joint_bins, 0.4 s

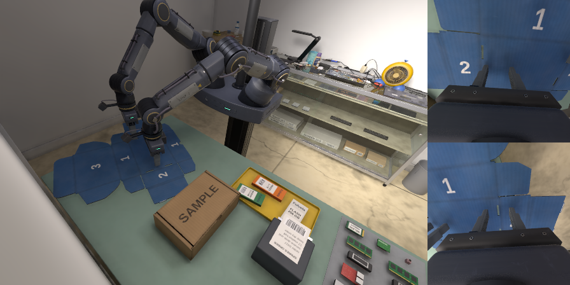R joints -7 60 -11 75 -9 44 30, 583 -166 852, 3 8 -100, -39 -92 -8, 46. L joints -15 76 -1 51 -15 60 0, 618 17 847, -3 -8 -100, -39 -92 9, 46. Torso joints 566. Base. Camera 959 497 1405, -66 -42 -63, -60 80 10

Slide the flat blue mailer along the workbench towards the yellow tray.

130 134 128 126 128 124 127 106 129 132 128 126 128 126 127 106 128 128 128 128
